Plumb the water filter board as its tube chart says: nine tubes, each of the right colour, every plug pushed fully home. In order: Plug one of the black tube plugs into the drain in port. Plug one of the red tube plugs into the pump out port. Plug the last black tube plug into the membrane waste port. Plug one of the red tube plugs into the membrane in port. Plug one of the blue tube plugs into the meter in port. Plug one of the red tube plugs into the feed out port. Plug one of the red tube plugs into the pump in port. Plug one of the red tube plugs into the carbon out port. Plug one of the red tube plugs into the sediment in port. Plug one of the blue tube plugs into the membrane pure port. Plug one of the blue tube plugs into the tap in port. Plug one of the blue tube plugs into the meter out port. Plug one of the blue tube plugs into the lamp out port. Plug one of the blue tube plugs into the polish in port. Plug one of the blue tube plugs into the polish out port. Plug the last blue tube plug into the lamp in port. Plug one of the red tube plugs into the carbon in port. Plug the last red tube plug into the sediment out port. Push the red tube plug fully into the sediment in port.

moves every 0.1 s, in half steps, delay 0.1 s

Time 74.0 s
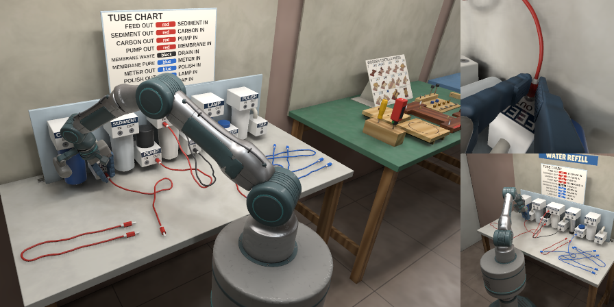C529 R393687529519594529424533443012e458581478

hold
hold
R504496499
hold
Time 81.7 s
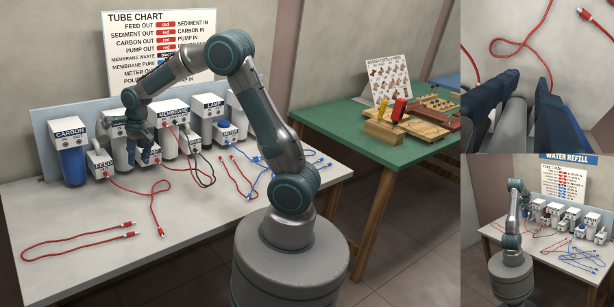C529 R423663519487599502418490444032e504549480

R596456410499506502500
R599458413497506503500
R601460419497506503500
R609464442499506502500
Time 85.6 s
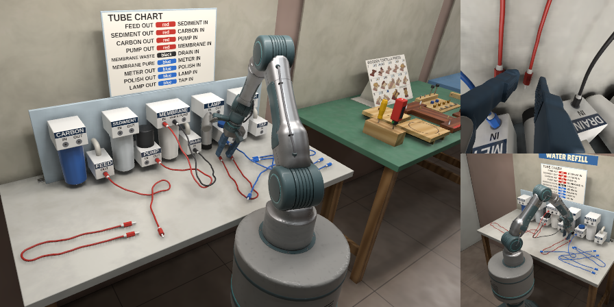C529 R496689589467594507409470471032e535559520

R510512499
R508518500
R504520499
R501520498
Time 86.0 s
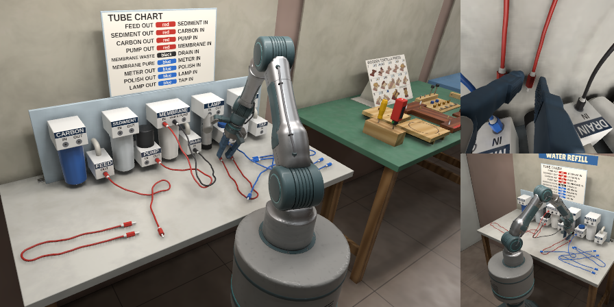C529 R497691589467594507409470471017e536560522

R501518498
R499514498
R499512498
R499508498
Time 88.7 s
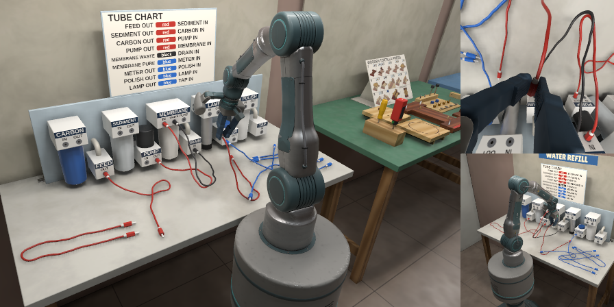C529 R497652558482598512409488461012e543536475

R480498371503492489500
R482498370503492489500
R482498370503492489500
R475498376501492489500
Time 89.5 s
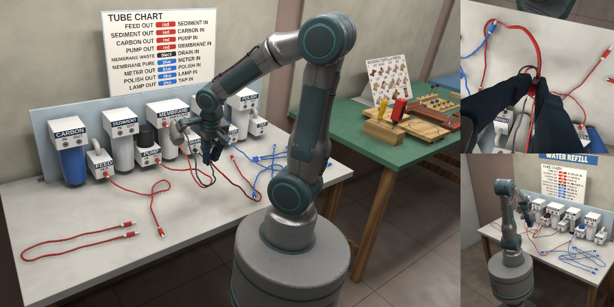C529 R488651509496598519412506453012e554534454

R405500571504494491500
R408500591506494490500
R411502592508494492500
R412514588510492491500
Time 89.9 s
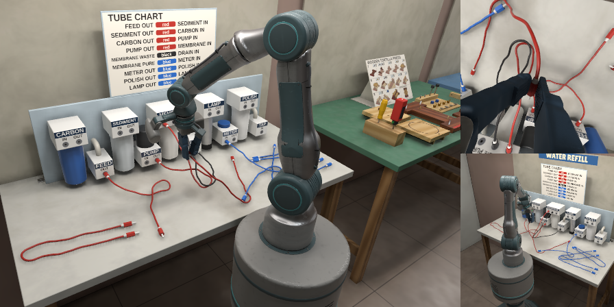C529 R467651519503598521415514449012e534536466

R413532579510492491490
R421560560510492491500
R432582539508492492500
R444602521508492492500
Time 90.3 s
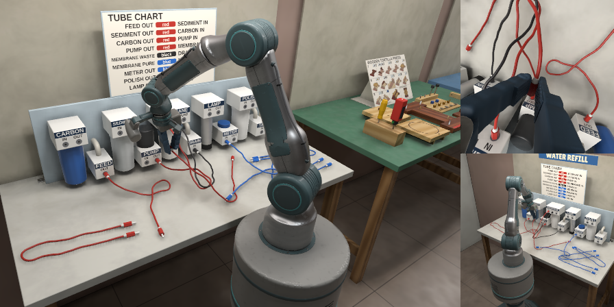C529 R449658535509596526419523446012e513544478

R452610513509492494500
R456602520509494494500
R455582535507494496500
R460552546
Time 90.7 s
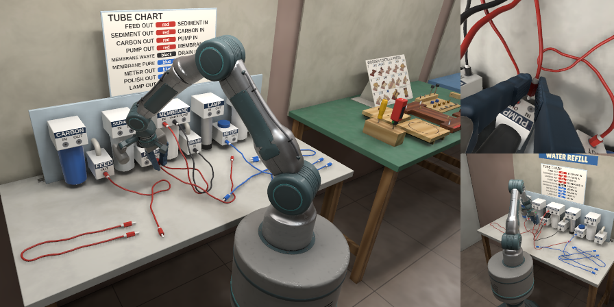C529 R439679539514594532424531443012e495557485

R468526544
R482506527
hold
R500496500
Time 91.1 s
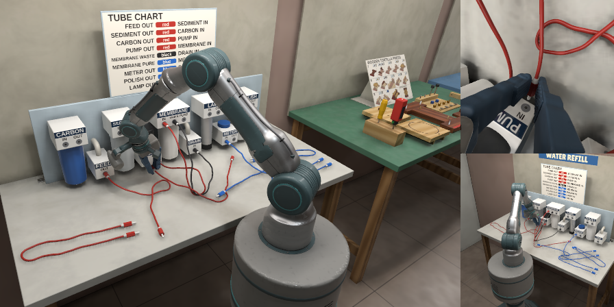C529 R432687547515593533425532443012e487566491

hold
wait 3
R504496499
hold
R504496499
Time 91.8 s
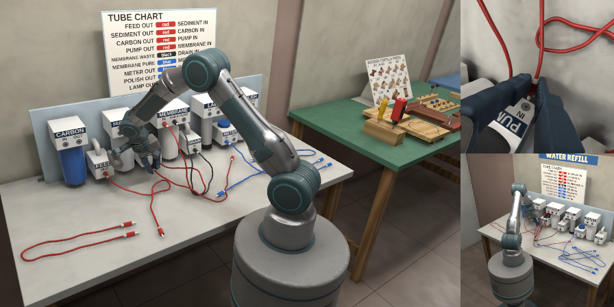C529 R431687547514593533425532443012e487566491

hold
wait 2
R496496507
R490496515499500498500
R487496520
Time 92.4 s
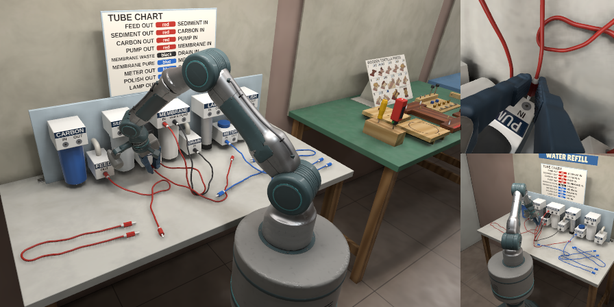C529 R431686548514593533425532443012e487566491

R488498518
R493496512
R494496510
R492494510
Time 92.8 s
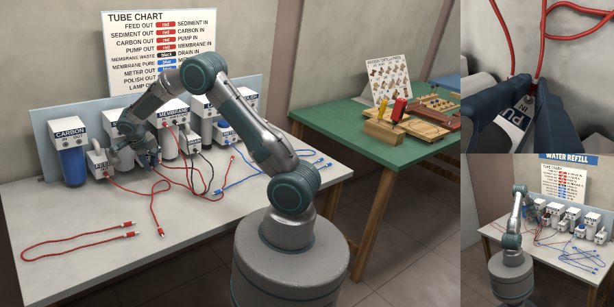C529 R428686551515593533425533443012e485569493

R493496512
R492494515
R490494517
R490494517
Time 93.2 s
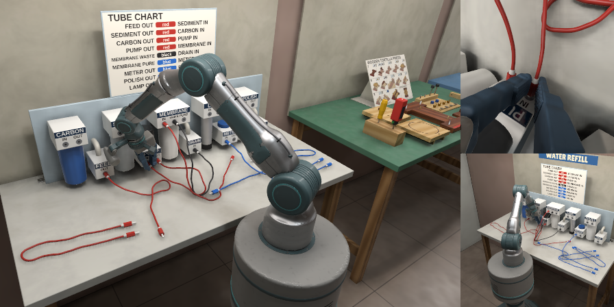C529 R427687553516593532425533442012e484571494

R489494520
R489494520
R495494512498500501500
hold
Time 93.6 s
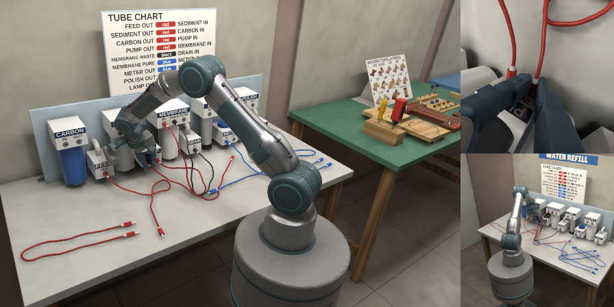C529 R426686554514593534425533443012e484572495

hold
R497494511
hold
hold
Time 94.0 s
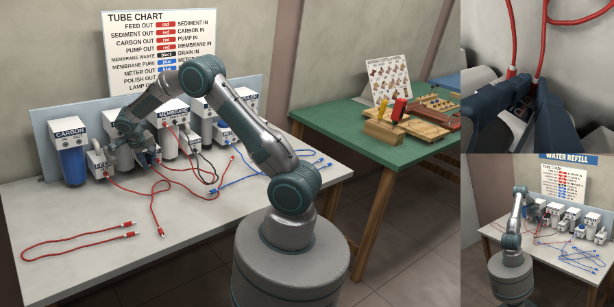C529 R425686555514593534424532443012e484572495

hold
hold
hold
hold
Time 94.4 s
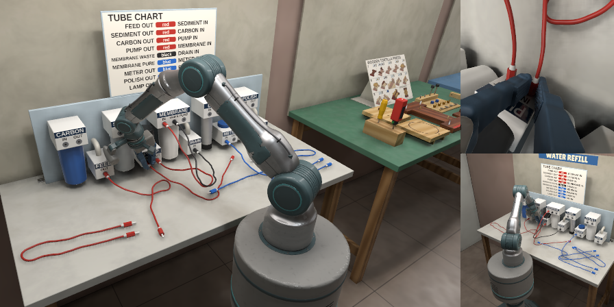C529 R425686555514593534424532443012e484571495

hold
hold
hold
hold
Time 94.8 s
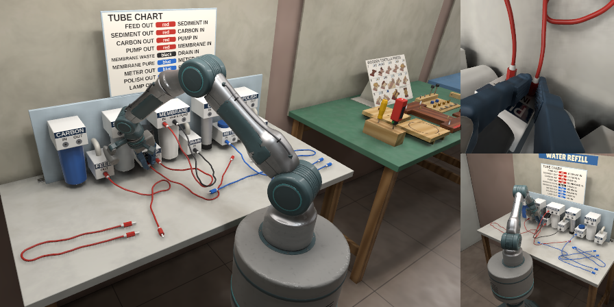C529 R425686555514593535424532443012e484571495

hold
hold
hold
hold
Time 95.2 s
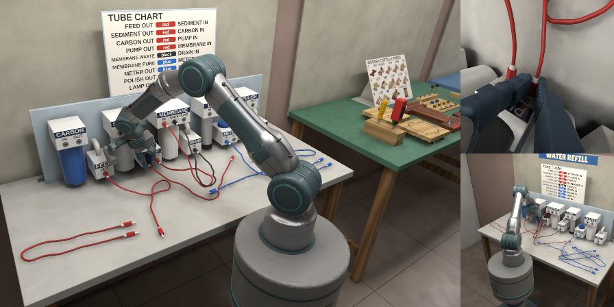C529 R425686555514593535424532443012e484571495

hold
hold
hold
hold
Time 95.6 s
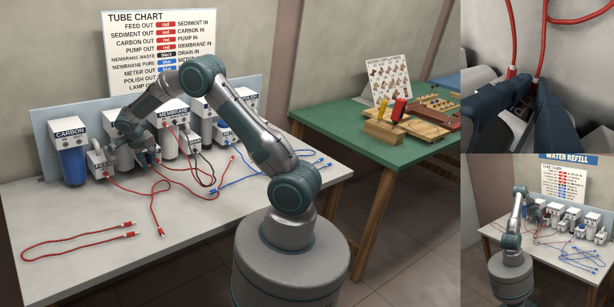C529 R425686555514593535424532443012e484571495

hold
hold
hold
hold
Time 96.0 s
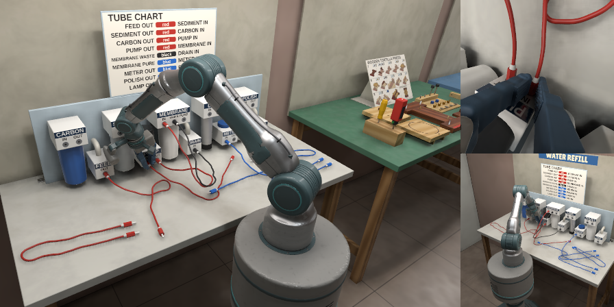C529 R425686555513593535424532443012e484571495

hold
hold
hold
hold
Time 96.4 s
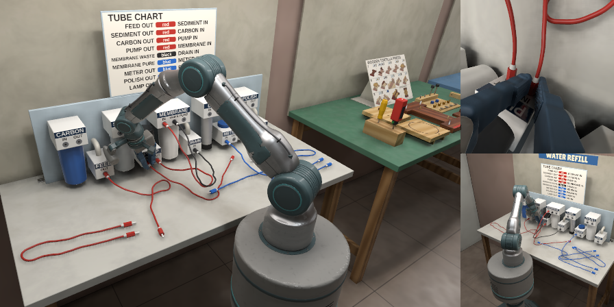C529 R425686555513593535424532443012e484571495

hold
hold
hold
hold
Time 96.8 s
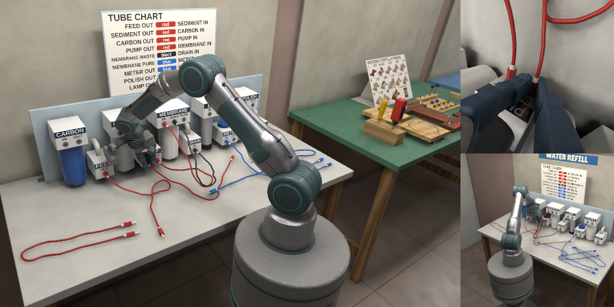C529 R425686555514593535424532443012e484571495

hold
hold
hold
hold
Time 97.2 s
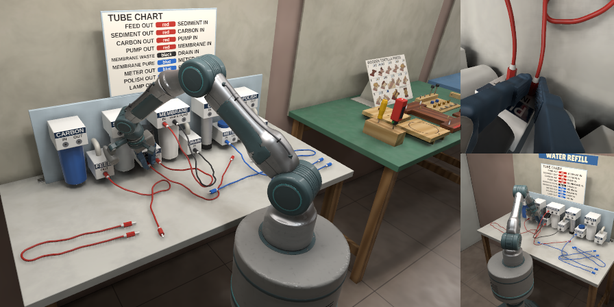C529 R425686555513593535424532443012e484571495

hold
hold
hold
hold
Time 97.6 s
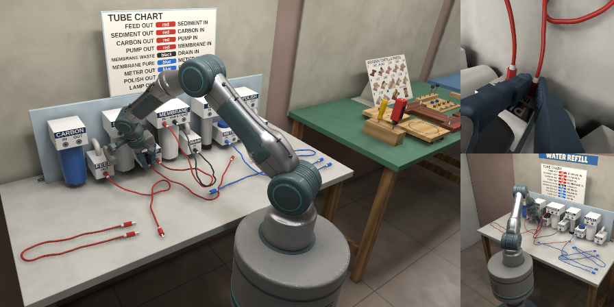C529 R425686555514593535424532443012e484571495

hold
hold
hold
hold
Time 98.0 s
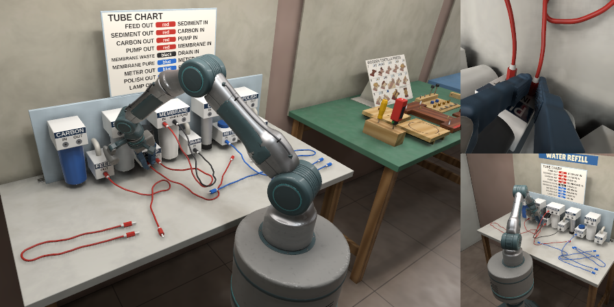C529 R425686555513593535424532443012e484571495

hold
hold
hold
hold
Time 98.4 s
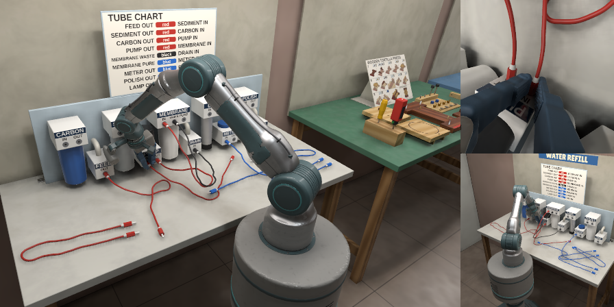C529 R425686555514593535424532443012e484571495

hold
hold
hold
hold
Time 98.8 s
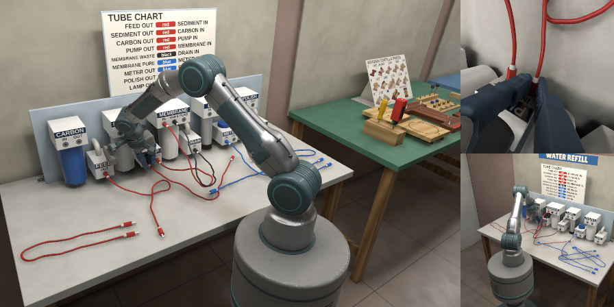C529 R425686555513593535424532443012e484571495

R502496506
R502496501495500497510
hold
hold
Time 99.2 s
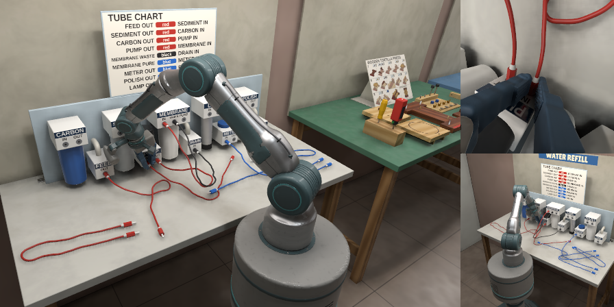C529 R425686555513593534424532443012e484571495

hold
hold
hold
R504494501
R513482486
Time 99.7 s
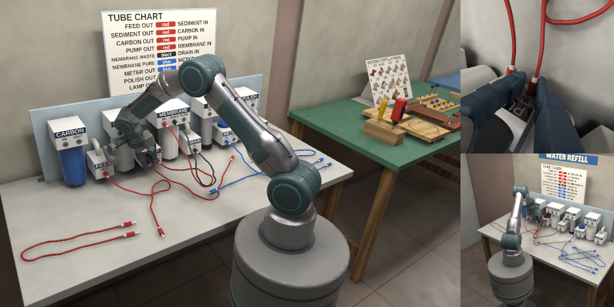C529 R425686554514593534425532443021e484571495

R525464469498502499500
R544442441495508503500
R565428425492516508510
R572414423489522513500
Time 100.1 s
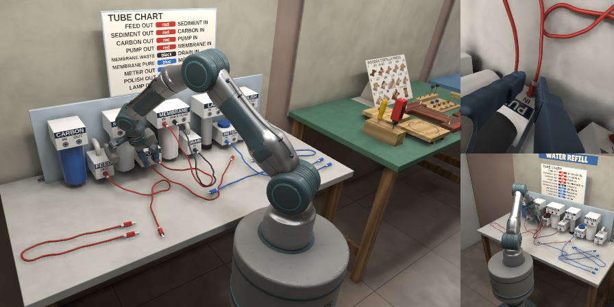C529 R429681549514594532423531444022e489564491

R573410431490524515500
R578408442490524517500
R585412454490524517500
R596424480490524517500
